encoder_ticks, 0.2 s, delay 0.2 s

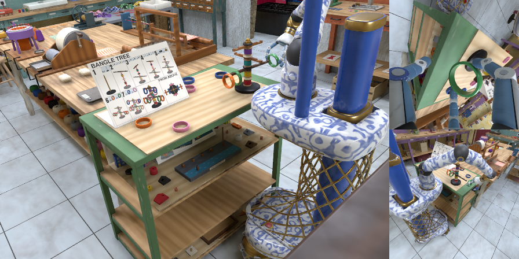R joints 76 51 34 85 0 75 -132, 388 -293 955, 6 58 -82, 7 81 58, 87, tips 0 -58 147, 43 23 146, -42 23 147. Torso joints 577. Base. Camera -625 1105 1560, 67 -53 -51, -65 -75 -7
2918,2634,2439,3010,2044,2896,543,87,0,-58,147,43,23,146,-42,23,147,577,0,0,2048

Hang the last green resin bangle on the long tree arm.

2917,2635,2443,3024,2048,2893,542,72,0,-58,147,35,22,146,-34,21,146,577,0,0,2048
